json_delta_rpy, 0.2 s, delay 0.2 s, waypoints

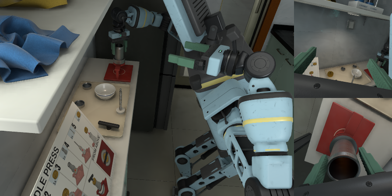R 532 -377 154, 0 0 -100, 79 61 0, 66. L 274 264 490, 89 -45 -7, -46 -89 -5, 110. Base. Camera 374 886 789, -2 -79 -61, -100 -3 7

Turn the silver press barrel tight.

{"right": {"position": {"x": 0.2, "y": -0.4, "z": -0.3}, "rotation": {"roll": 0.1, "pitch": 0.0, "yaw": -0.3}, "grip": 0.39}, "left": {"position": {"x": 0.1, "y": 0.0, "z": 0.0}}, "base": {"forward": -0.1, "left": 0.6, "turn_left": 0.0}}
